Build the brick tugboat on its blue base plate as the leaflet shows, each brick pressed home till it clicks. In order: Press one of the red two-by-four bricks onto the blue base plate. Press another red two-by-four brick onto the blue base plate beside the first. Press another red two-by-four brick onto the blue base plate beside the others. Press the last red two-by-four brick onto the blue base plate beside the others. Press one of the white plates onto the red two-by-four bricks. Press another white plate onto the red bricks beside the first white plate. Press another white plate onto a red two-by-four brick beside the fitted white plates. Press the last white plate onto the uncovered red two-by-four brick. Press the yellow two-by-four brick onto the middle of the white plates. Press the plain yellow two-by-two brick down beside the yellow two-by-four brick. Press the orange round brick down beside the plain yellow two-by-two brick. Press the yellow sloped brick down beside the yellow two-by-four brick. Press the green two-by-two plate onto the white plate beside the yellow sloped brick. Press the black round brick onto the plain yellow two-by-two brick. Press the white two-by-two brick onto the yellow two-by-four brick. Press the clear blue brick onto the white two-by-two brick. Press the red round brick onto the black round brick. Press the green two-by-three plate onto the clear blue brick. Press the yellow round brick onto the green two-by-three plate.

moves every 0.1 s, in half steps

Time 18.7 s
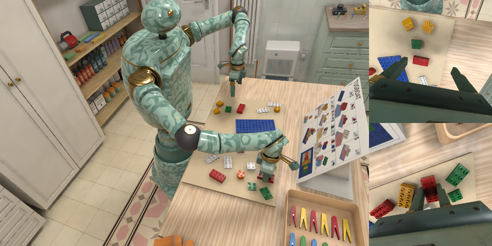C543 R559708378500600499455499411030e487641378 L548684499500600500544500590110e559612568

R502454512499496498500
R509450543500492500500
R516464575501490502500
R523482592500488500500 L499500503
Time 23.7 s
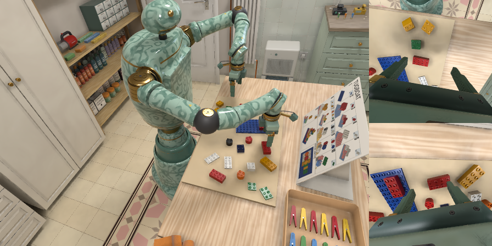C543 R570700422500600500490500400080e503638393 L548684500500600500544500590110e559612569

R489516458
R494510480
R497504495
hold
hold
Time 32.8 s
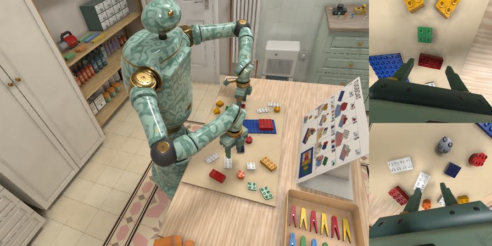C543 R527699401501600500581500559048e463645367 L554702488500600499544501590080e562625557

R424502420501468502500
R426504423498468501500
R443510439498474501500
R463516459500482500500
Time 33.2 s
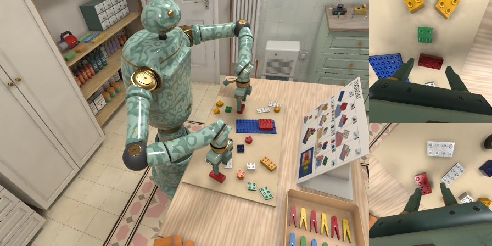C543 R513700386500600500567500575048e444641363 L554702488500600499544500590080e562625557

R483510480500490500500
hold
R498500501
hold
hold
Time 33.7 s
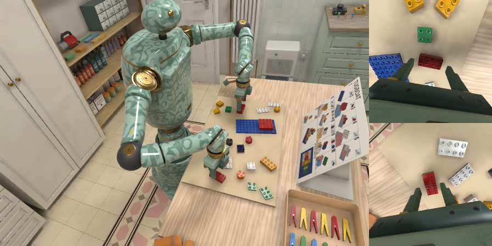C543 R510702383500600500562500579048e440640362 L554702488500600500544500590080e562625557

hold
L497498499
R501500502
hold
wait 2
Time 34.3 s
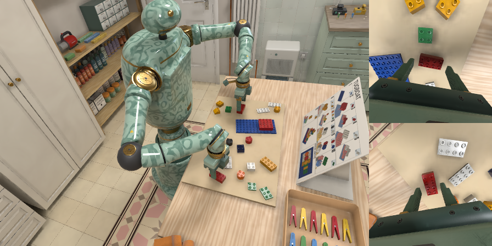C543 R510702383500600500562500579048e441640362 L554702488500600500544500590080e562625556

L500510500
L500520500502498499500
L498526501
L498524501
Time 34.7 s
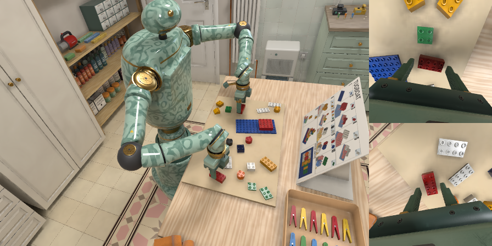C543 R510702383500600500562500579048e441640362 L554706488500600500544499590080e562627555

L499516503
L501508502
L500502500
hold
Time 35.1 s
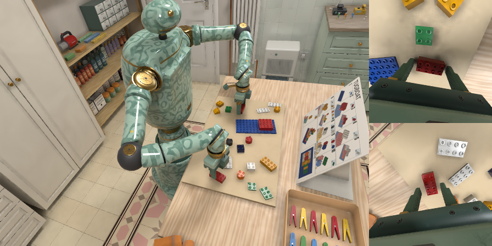C543 R510702383500600500562500579048e441640362 L554709488500600500543500590080e562629555

L498498501500500500460
L500500500500500500460
L500500500500500500460
L500500500500500500490
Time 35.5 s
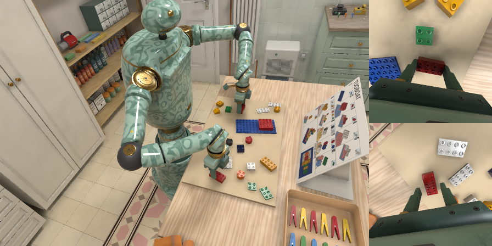C543 R510702383500600500562500579048e441640362 L554709488500600500543499590062e562629555

L500496500500500500490
L501478493500498500490
L506462481500494500500
L514460454500488500500
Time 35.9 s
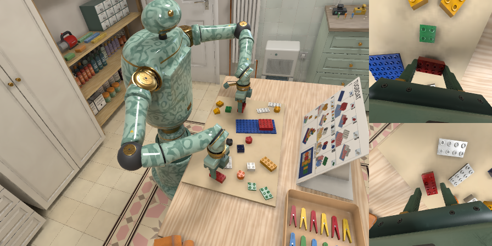C543 R510702383500600500562500579048e441640362 L554705487500600500542499591062e562626554

L522466430500482500500
L525476415500478500500
L528486411499478498500
L529492413497478499500
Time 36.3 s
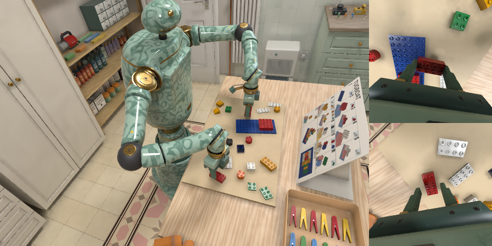C543 R510702383500600500562500579048e441640362 L560699469500600501527499596062e560623537

L525494419497480499500
L520502438499484498500
L513510460499488498500
L507508483
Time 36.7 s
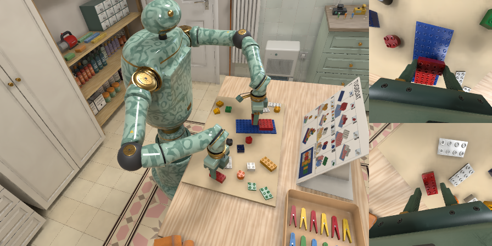C543 R510702383500600500562500579048e441640362 L565699454500600501514499599062e556626523

L501502497
hold
hold
L503510501
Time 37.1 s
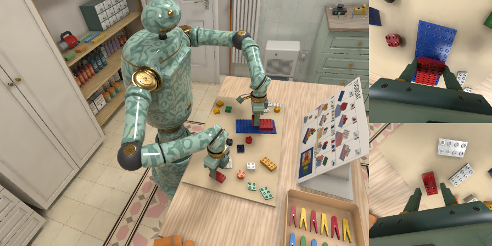C543 R510702383500600500562500579048e441640362 L565700454500600500514500599062e556626523

L503518501501498502500
L500522500
L500524500
L500520500
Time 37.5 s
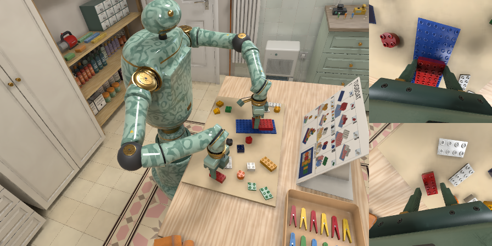C543 R510702383500600500562500579048e441640362 L566704454499600501513499599062e556629522

L501512502
hold
L500502500
hold
L500504500
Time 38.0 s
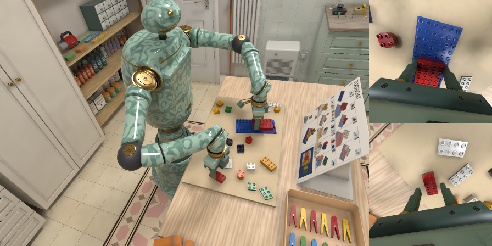C543 R510702383500600500562500579048e441640362 L566706454499600501513499599062e555631522

L500508500
L500512500
L500522500
L502530499
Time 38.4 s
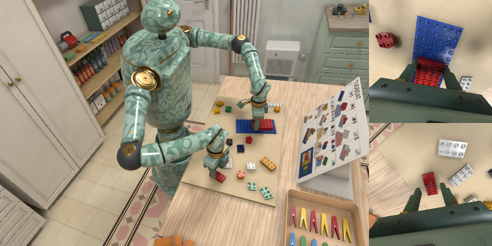C543 R510702383500600500562500579048e441640362 L566707454500600501513499599062e555631521

L502528499
hold
hold
R502514499 L500514500
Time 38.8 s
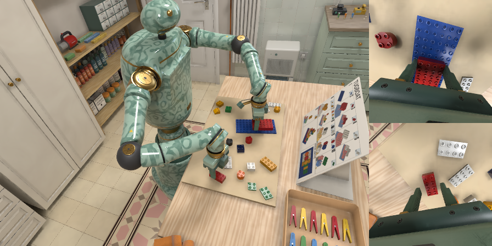C543 R510702383500600500562500579048e441640362 L566707454500600501513500599062e555632521

R500526500 L500502500
R500528500 L500500500
R500524500
R498516501
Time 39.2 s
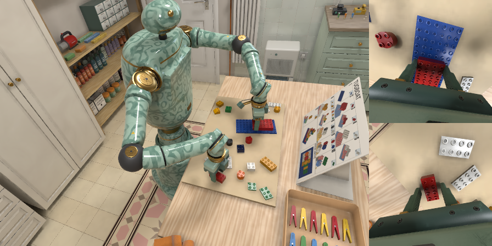C543 R510708383500600500562500579048e441643363 L566707454500600500513500599062e555631522

R498508501
hold
R500500500
R500498500500500500460 L500498500500500500516
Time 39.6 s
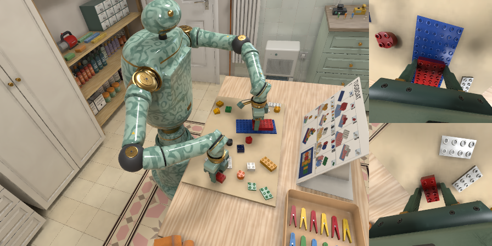C543 R510709383500600500562500579043e441643363 L566707454500600501513500599062e555631522

R500498500500500500460
R500500500500500500469
L498500501
L498498501
L499486503
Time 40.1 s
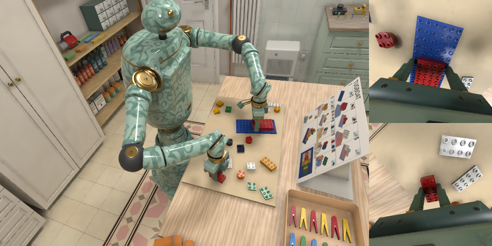C543 R510709383500600500562500579030e441643363 L566707454500600501513499599078e555631522

R499496503 L501472502
R501482506500498500500 L506466508500508500500
R506468512500496500500 L514466518500518500500
R518464531500492500500 L521474523500526500500
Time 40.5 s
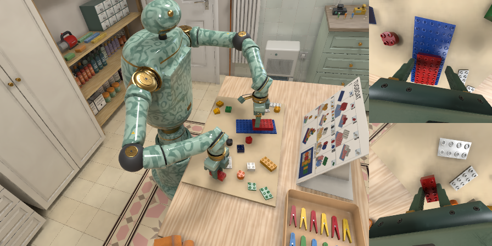C543 R510706384500600500561500580030e442642363 L567700456500600500520500598078e557627524

R530468552500488500500 L522486525500534500500
R539480566500486500500 L523496526500538500500
R541492571500486500500 L526498529500538500500
R540496572500486500500 L524500528500538500500
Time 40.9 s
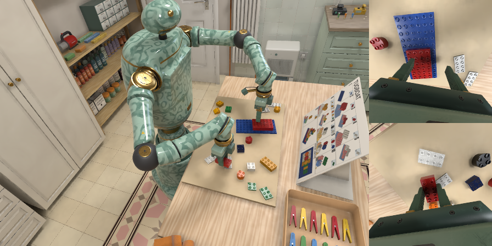C543 R518701398500600500552500585030e454645365 L573698461500600500546500589078e559628530

R539496570500486500500 L524500528502536499500
R541496571500486500500 L524500528502536499500
R541496571500486500500 L524502528500538500500
R541496571502484499500 L526502527500538500500
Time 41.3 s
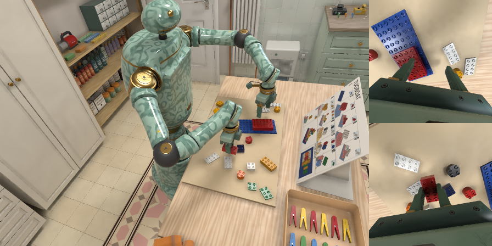C543 R527700413500600500543501590030e469649370 L578699468500600501569499572078e560630536

R541494571502484499500 L526500527500538500500
R540496572500486500500 L524500528500538500500
R539496570500486500500 L524500528500536500500
R541496571502486499500 L524500528500536500500
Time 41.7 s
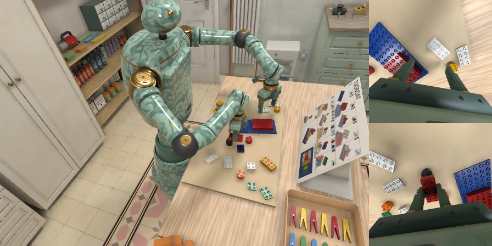C543 R537700429499600500532500595030e485650379 L584699474500600501587500549078e561633541

R541496571501486497500 L523500526500538500500
R541496571499484498500e556508556 L524502528500538500500
R541496569500484500500e554508560 L526502527500536500500
R538498568502486499500e547506559 L526500527500536500500
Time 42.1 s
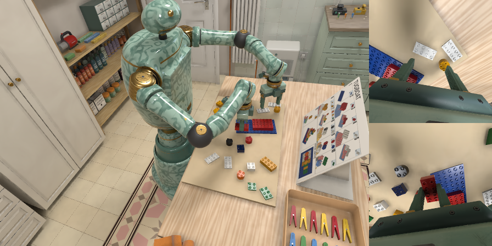C543 R546699444499600500520500598030e497651392 L589699480500600500598500522078e561635545

R534500561501488497500e541504557 L524500528499538498500
R525506543499492498500 L524500528499538498500
R514512527500494500500 L523502526500538500500
R506508511502496499500 L523504526500536500500
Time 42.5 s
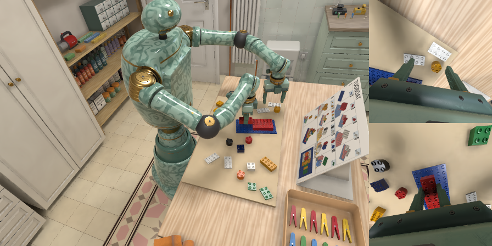C543 R552700455499600500513500599030e504652401 L595700486500600500600500493078e561637549

R501502502 L523506526502536499500
L521508523502536499500
L516512519500532500500
L508510511499520498500
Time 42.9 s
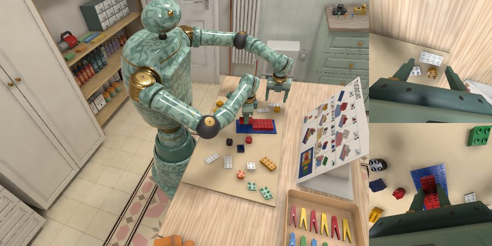C543 R552701455500600500512500599030e504653401 L599701491500600500595500469078e561639551

L502504504499506498500
hold
hold
hold
R498506501498502501500
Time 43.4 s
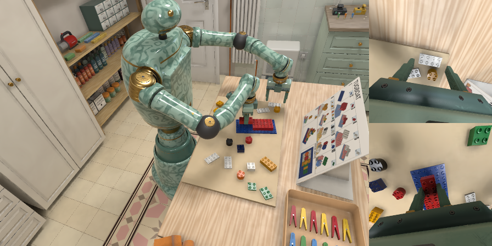C543 R552701455500600500513500599030e504653401 L600702492500600500593500464078e561640552

R498514501
R500520500
R500522500
R501518502
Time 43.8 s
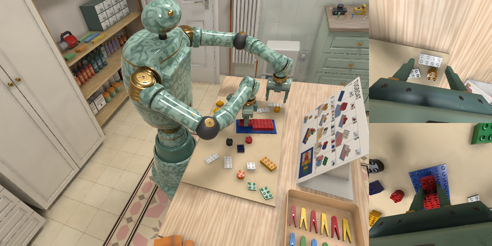C543 R552704455499600500513501599030e503655402 L600702492500600500593500464078e561640552

R501512502
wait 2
R498500501
R497502499
R499506498
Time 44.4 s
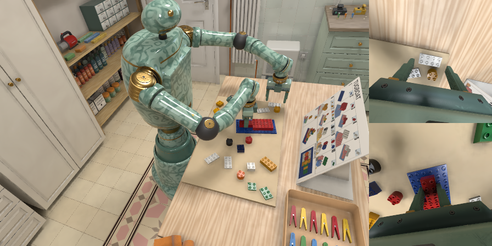C543 R553707455500600500514500599030e503657403 L600702492500600500593500464078e561640552

R500512500500500500500
R500520500 L500498500
R500530500
R499528498
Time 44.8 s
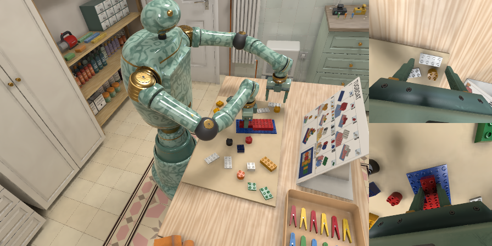C543 R553708455500600500514500599030e503657403 L600702492501600500593499464078e561640552

hold
hold
R500512500 L501518502
R500502500 L499534503500498500500
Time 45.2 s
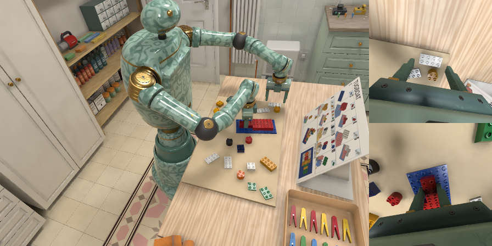C543 R553708455500600500514500599030e503657403 L600704492501600500593499464078e560641552

R500498500 L501536502
L500528500
L497516499
L498508501
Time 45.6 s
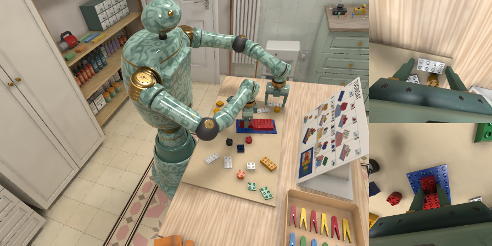C543 R553708455500600500514500599030e503657403 L600710492500600500593500464078e560644551

hold
hold
R498500501500500500516 L500500500500500500460
L500500500500500500460
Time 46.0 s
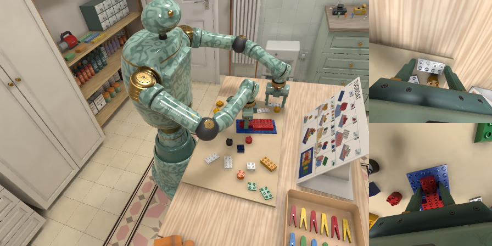C543 R553708455500600500514500599046e503657403 L600710492500600500594500465063e560644551

L498498501500500500460
L498498501500500500490
R499496498 L499496498500500500490
R497484499 L498480496500506500490
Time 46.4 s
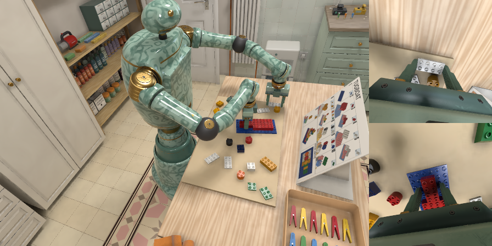C543 R553707455500600500514500599046e503657403 L600710492500600500594500465062e560644551

R496470497500502500500 L496462493500514500500e505476502
R479462482500510500500 L493458486500526500500e504474495
R460460462500520500534 L488462477500534500500
R444474445500528500500 L482470466500536500500
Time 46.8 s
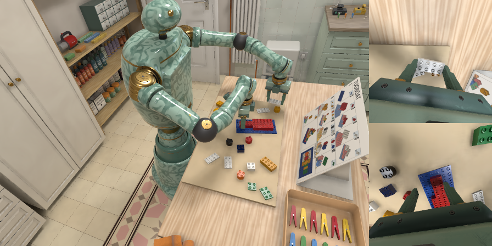C543 R547699449501600500524500597079e501652396 L598701488500600500584500445062e561639550

R434490435500534500500 L480482461500536500500
R430500431501536502500e433496429 L480490458500536500500
R429502429501536502500e427496434 L480494458500538500500
R429502429499536503500e422492437 L480496458500538500500
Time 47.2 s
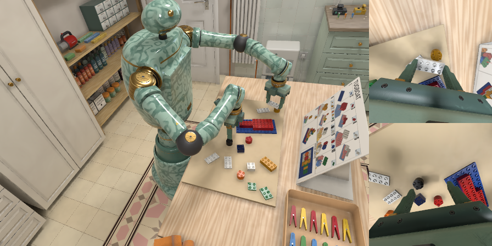C543 R532699434501600500549500587080e487650380 L594699478500600500564500423062e560639543

R429502429499538503500 L480498458499536498500
R429504429501538502500 L480498458499536498500
R427504430500538500500 L480498457500538500500
R427502430498536501500 L478498457500538500500
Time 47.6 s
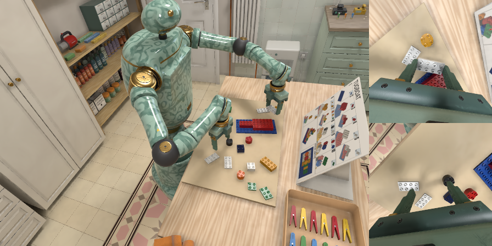C543 R516699418501600500572499569080e467646368 L589699469500600500539500408062e558640535

R432504434499534503500 L478498457499536498500
R448512448501528502500 L480498458499536498500
R464516465500522500500 L480498458500536500500
R481510481 L480500458500536500500
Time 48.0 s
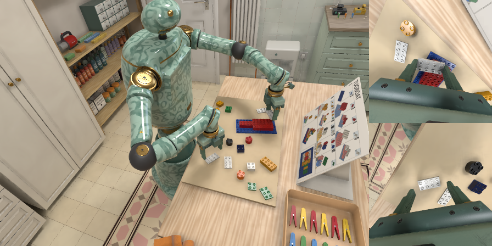C543 R506702408500600500584500554080e449643363 L585699459500600500512500401062e556641526

L480502458500536500500
L483508464500534500500
R501500502 L487512471499530498500
L492508484497518499500
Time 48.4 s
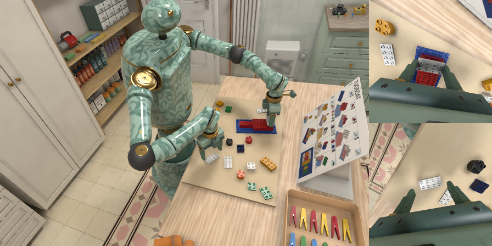C543 R506702408500600500584500554080e449643363 L582701452500600500487500401062e552642518

hold
hold
L499506503
L501512502
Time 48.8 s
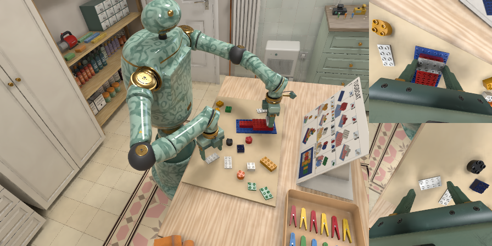C543 R506702408500600500584500554080e449643363 L582702452500600499487499401062e552643518

L501510502
L500506500
hold
L498502501
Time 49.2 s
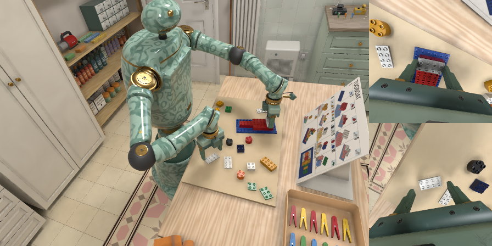C543 R506702408500600500584500554080e449643363 L582703452500600499487499401062e551644517

hold
L497502499
L500506500
L500512500
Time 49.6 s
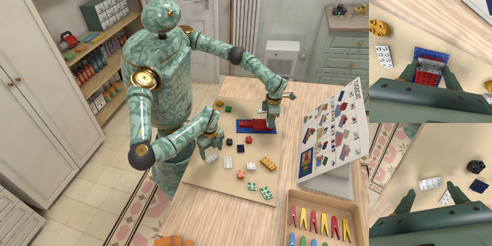C543 R506702408500600500584500554080e449643363 L582703452500600499487499401062e551644517

L500520500
L500530500
L500530500
hold
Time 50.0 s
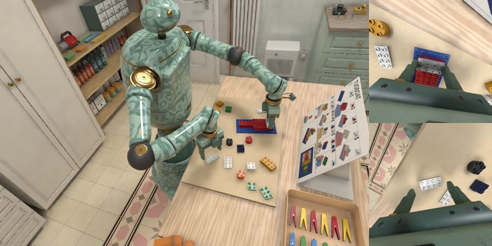C543 R505702408500600500584500554080e449643363 L582704452501600499487500401062e550644516

hold
R502520499 L500512500
R500538500 L500502500
R500538500 L500500500
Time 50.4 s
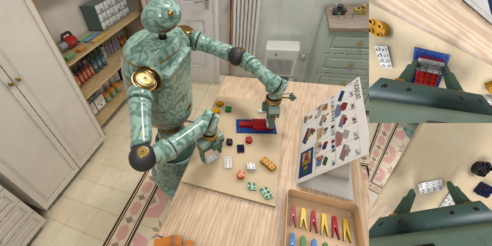C543 R506708408500600500584500554080e449645364 L582704452500600500487500401062e551644517

R500528500
R500516500
R500506500500502500500
hold
